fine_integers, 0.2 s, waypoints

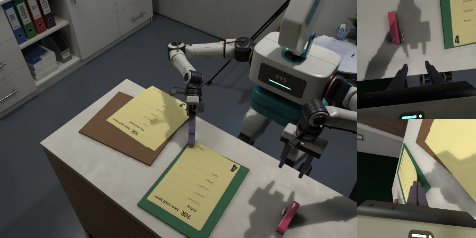R 581 -131 34, 70 51 -50, -41 -29 -86, 2. L 489 229 78, 7 0 -100, 5 -100 0, 60. Base. Camera 1230 355 1026, -52 -44 -73, -63 77 -1
58093,-13134,3358,-19117,9780,-5598,176,48888,22877,7780,31370,807,1153,5994,0,0,0

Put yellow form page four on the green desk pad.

58204,-13146,3399,-19078,9787,-5664,0,48872,22876,7782,31363,812,1154,5994,-2,4,0
